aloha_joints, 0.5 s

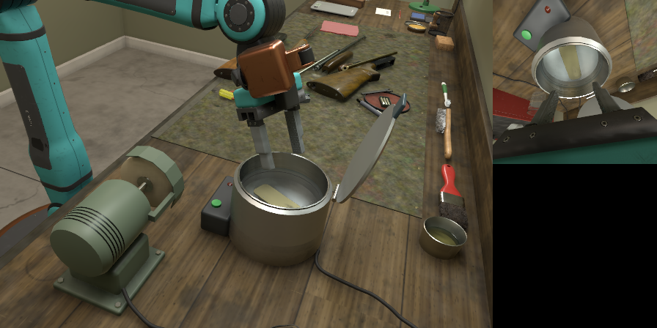R joints 5 -14 105 -9 64 21, 599 -82 170, 41 -19 -89, 41 91 0, 65. Camera 711 -627 540, -25 77 -58, 93 36 9
[0.091, -0.248, 1.827, -0.164, 1.122, 0.368, 0.59]

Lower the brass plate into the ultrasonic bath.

[0.064, -0.288, 1.729, -0.181, 1.227, 0.378, 0.63]
